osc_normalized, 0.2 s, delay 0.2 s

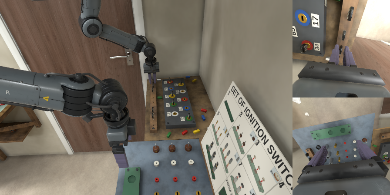R 90 -236 185, 0 0 -100, 0 100 0, 94. L 170 416 27, 0 0 -100, -100 0 0, 18. Base. Camera 211 -603 652, -8 80 -59, 99 2 -10

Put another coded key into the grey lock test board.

[0.000, 0.000, 0.000, 0.000, 0.000, 0.000, -1.00, 0.000, 0.000, 0.000, 0.000, 0.000, 0.000, 1.00, 0.000, 0.000, 0.000]
